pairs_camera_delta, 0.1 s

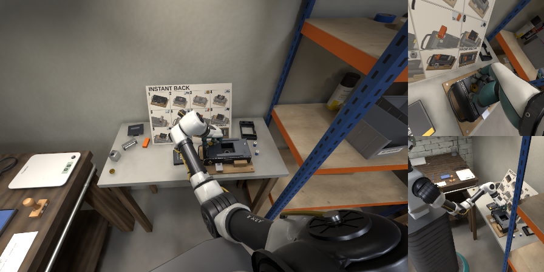R 30 35 797, -1 70 72, 77 -45 45, 25, tips 14 27 124, 24 67 125, 6 67 125, -10 40 60, -22 40 55. Base. Head -26 46. Camera 1537, 0 -70 -72

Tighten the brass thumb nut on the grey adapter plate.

position x=+1 y=-1 z=+0 rotation rx=+0.2 ry=-19.1 rz=-20.4 grip=+1 thumb thumb_x=+1 thumb_y=-1 thumb_z=+0 index index_x=+0 index_y=+1 index_z=+0 middle middle_x=+0 middle_y=+0 middle_z=+0 ring ring_x=+0 ring_y=+1 ring_z=+3 little little_x=+1 little_y=-2 little_z=+3 | base forward=+0 left=+0 turn_left=+0.0
